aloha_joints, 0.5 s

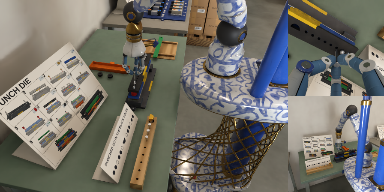R joints -44 21 -33 122 17 41 -90, 425 102 985, 1 0 -100, 1 100 0, 6, tips 0 -9 147, 10 6 146, -11 7 146. Torso joints 593. Base. Camera 233 854 1530, 15 -73 -66, -98 -20 0
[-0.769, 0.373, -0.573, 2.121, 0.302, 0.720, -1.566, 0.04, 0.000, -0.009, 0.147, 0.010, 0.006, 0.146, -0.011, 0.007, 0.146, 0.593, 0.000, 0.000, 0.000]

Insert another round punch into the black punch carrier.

[-0.757, 0.361, -0.566, 2.145, 0.311, 0.696, -1.590, 0.00, 0.000, 0.003, 0.140, -0.005, -0.003, 0.136, 0.004, -0.001, 0.138, 0.593, 0.000, 0.000, 0.000]
